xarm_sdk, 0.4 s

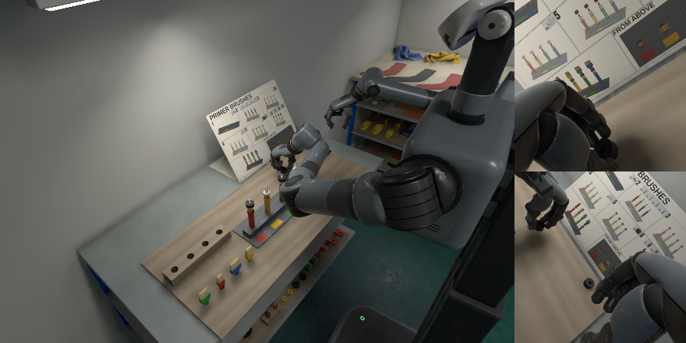R 471 -392 175, 0 0 -100, 94 35 0, 34, tips 17 21 124, 26 72 125, 6 72 124, -13 40 66. L 588 -160 62, 0 -1 -100, -100 -3 0, 23, tips 17 -24 124, 25 -64 125, 6 -63 125, -13 -40 67. Camera 37 711 875, 48 -61 -63, -81 -58 -6
right.set_servo_cartesian([470.9, -391.5, 174.6, 179.9, 0.1, 110.2])
right.set_gripper_position(303)
right.move_thumb(17.1, 21.5, 123.5)
right.move_index(25.8, 72.3, 124.6)
right.move_middle(5.6, 72.0, 124.1)
right.move_ring(-13.1, 40.4, 66.3)
left.set_servo_cartesian([588.2, -160.4, 62.4, -179.8, -0.4, -88.5])
left.set_gripper_position(206)
left.move_thumb(16.6, -24.1, 123.7)
left.move_index(25.1, -64.3, 124.8)
left.move_middle(5.6, -63.5, 125.2)
left.move_ring(-13.1, -40.1, 67.2)

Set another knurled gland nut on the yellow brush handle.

right.set_servo_cartesian([470.7, -390.7, 174.9, 179.9, 0.2, 110.2])
right.set_gripper_position(301)
right.move_thumb(17.2, 21.8, 123.5)
right.move_index(26.0, 73.1, 124.5)
right.move_middle(5.6, 71.5, 124.1)
right.move_ring(-13.3, 40.3, 65.8)
left.set_servo_cartesian([572.6, -112.4, 137.8, -179.9, -0.1, -94.4])
left.set_gripper_position(46)
left.move_thumb(17.7, -39.6, 119.9)
left.move_index(24.0, -56.7, 122.6)
left.move_middle(5.6, -57.7, 122.9)
left.move_ring(-13.1, -40.1, 64.2)
